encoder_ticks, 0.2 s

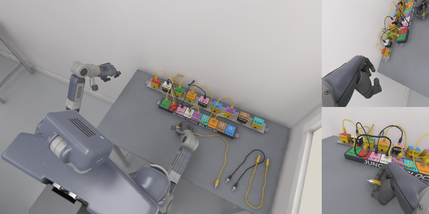R joints 51 6 -47 96 32 -63 5, 492 -137 14, 2 50 -86, 100 -4 0, 1, tips 15 35 106, 19 57 108, 6 45 63, -10 43 56, -22 42 51. L joints 48 45 -32 103 48 -96 -35, 521 291 228, 23 14 -96, -77 64 -9, 10, tips 17 -29 106, 17 -65 108, 6 -43 74, -10 -40 66, -22 -39 60. Torso joints 640. Base. Camera -15 -319 1236, 42 24 -87, 45 -89 -3
2625,2118,1519,3145,2416,1336,2101,1,15,35,106,19,57,108,6,45,63,-10,43,56,-22,42,51,2589,2561,1688,3222,2593,958,1654,10,17,-29,106,17,-65,108,6,-43,74,-10,-40,66,-22,-39,60,640,0,0,2048

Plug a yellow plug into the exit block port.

2625,2121,1519,3143,2421,1332,2096,0,20,57,92,23,36,93,6,45,63,-11,42,56,-21,42,51,2589,2561,1688,3222,2593,958,1654,10,17,-29,106,18,-65,107,6,-43,75,-10,-40,66,-21,-39,59,640,0,0,2048
